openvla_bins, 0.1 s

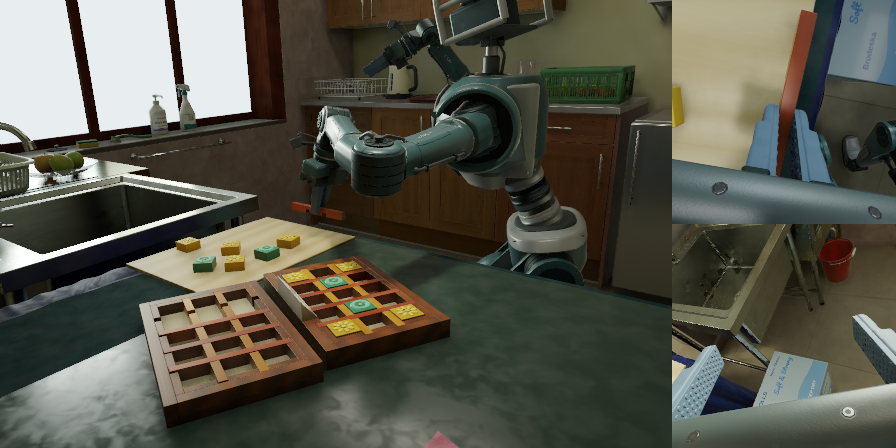R 103 -473 1638, -83 49 26, 18 -19 96, 110. L -41 -39 1227, -19 86 47, 66 -25 71, 11. Base. Camera 391, -4 -95 -30

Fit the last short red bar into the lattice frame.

128 128 128 128 128 128 255 124 123 115 127 121 125 0 128 128 128
